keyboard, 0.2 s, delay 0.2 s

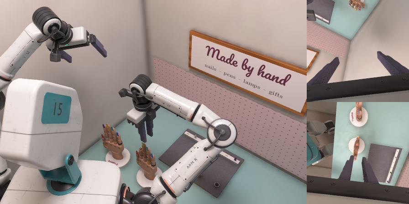R -76 834 705, 0 100 0, 64 0 77, 28. L -281 551 862, 15 82 55, -99 15 4, 128. Base. Camera 1930, -4 68 73, 100 6 0

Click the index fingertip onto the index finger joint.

R> d42 f29 w1 q13
